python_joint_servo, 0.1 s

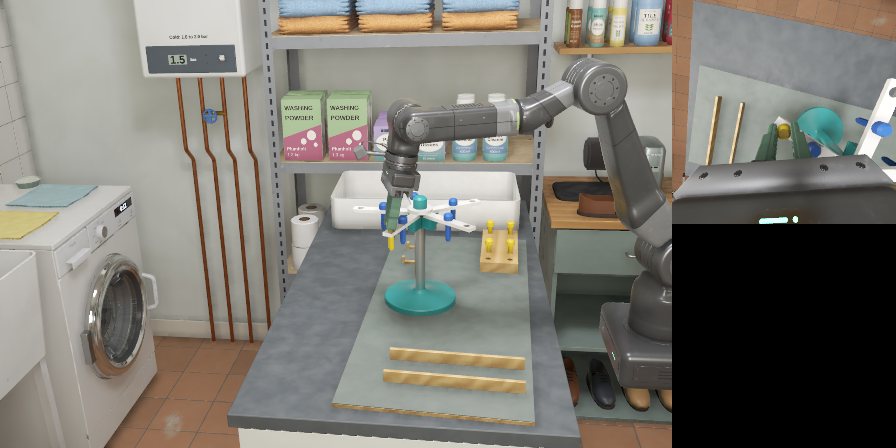R joints -15 36 55 1 79 -1, 665 96 257, 16 6 -98, 26 -96 -1, 18. Torso joints 454. Base. Camera 544 1570 819, 15 -92 -36, -99 -14 -4
arm.servo_j([-0.258, 0.620, 0.965, 0.015, 1.380, -0.010])
arm.gripper.move(0.018)
torso.move(0.454)
base.move(0.000, 0.000, 0.000)

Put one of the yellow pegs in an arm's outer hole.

arm.servo_j([-0.258, 0.622, 0.979, 0.015, 1.364, -0.010])
arm.gripper.move(0.000)
